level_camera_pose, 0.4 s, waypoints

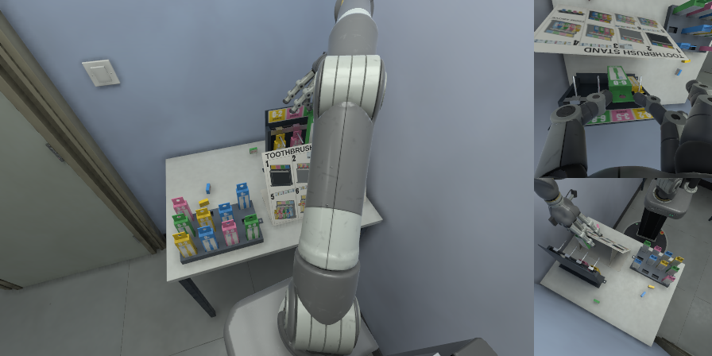R 177 438 718, -19 98 -4, -94 -19 -30, 34, tips 0 -30 176, 30 108 169, 0 28 178, -30 108 170. Base. Head -23 49. Camera 820, 0 75 66, 100 0 0
R544609429481598496406481470034t500500500i500500500m500500500r500500500 B500500500 E500500

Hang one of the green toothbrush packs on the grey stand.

R557649432476597503406478473019t500504499m500494498r500501499 E501500
